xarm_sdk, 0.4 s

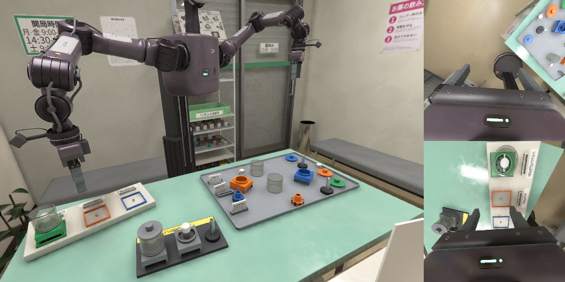R 118 -670 168, 0 0 -100, -95 31 0, 68. L 483 284 377, 0 0 -100, 0 -100 0, 110. Base. Camera 697 -882 452, -51 79 -35, 85 53 -5
right.set_servo_cartesian([118.0, -670.1, 168.1, 180.0, -0.2, -107.8])
right.set_gripper_position(524)
left.set_servo_cartesian([483.0, 284.3, 376.9, -179.9, 0.1, 0.0])
left.set_gripper_position(850)
base.move(0.0, 0.0, 0.0)

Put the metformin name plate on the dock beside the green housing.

right.set_servo_cartesian([175.1, -593.2, 149.6, 180.1, 0.3, -110.6])
left.set_servo_cartesian([482.9, 284.2, 376.6, -180.0, 0.0, 0.0])
base.move(0.0, 0.2, 0.0)
